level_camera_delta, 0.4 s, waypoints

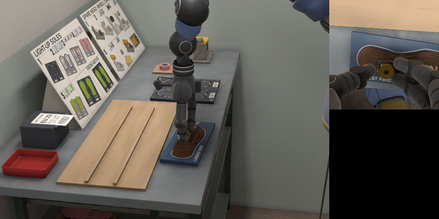R 39 710 1447, 0 100 0, 19 0 98, 28, tips 0 -26 177, 15 25 178, -15 25 178. Camera 789, -1 41 91, 100 3 0

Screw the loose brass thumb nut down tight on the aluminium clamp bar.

R503500500500408500501t500500500i500500500m500500500
